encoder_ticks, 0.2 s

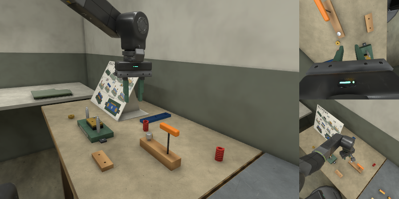R joints -32 30 84 0 66 124, 501 198 187, 0 1 -100, -100 4 0, 36. Torso joints 485. Base. Camera 330 -331 342, 38 88 -28, 92 -39 2
1687,2386,3007,2053,2798,3456,36,485,0,0,2048

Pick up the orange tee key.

1761,2396,2980,2046,2819,3305,36,485,0,0,2048
